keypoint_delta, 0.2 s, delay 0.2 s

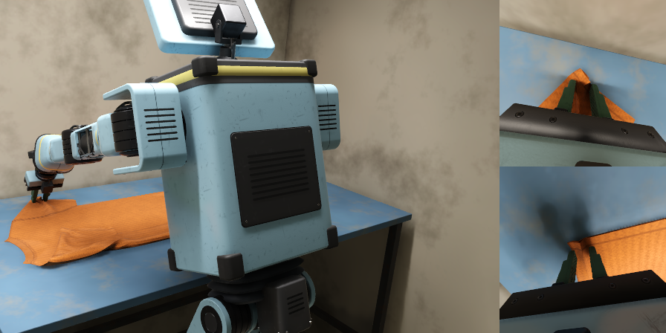R -220 623 1835, -1 100 0, 64 1 -77, 24. L -663 620 1614, -35 84 41, 78 1 63, 27. Base. Camera 1437, 2 27 96, 100 -8 0

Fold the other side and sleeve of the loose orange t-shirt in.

R503503497507500491494500507 L499502500493502491510502505 B500500500
